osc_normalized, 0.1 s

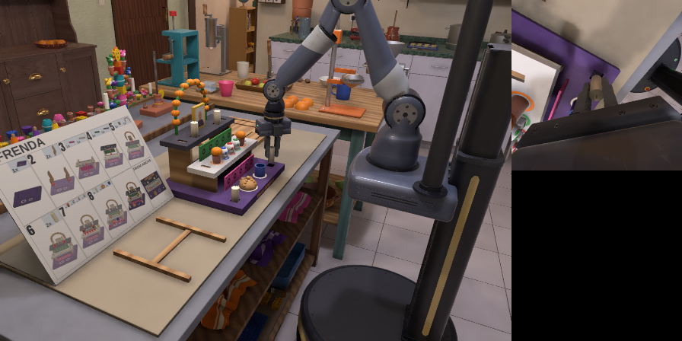R 443 83 78, -1 1 -100, -70 -72 0, 21. Base. Camera -2 1199 595, 37 -82 -44, -90 -43 4

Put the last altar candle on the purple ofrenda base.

[0.000, 0.000, -0.011, 0.000, 0.000, 0.000, 0.74, 0.000, 0.000, 0.000]
